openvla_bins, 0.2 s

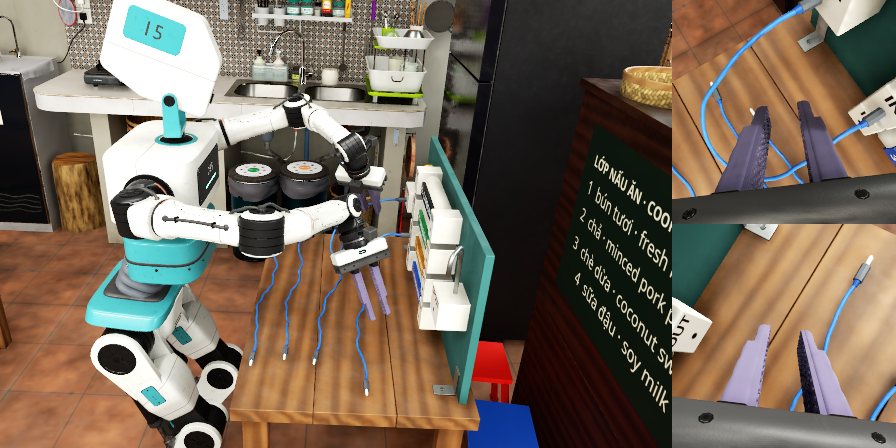R 100 208 1350, 31 95 8, -91 32 -28, 28. L 102 -48 1643, 25 56 79, 90 17 -40, 28. Base. Camera 885, 4 -90 -44

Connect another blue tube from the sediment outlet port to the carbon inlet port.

120 150 102 115 145 148 57 121 138 117 133 102 121 57 128 128 128
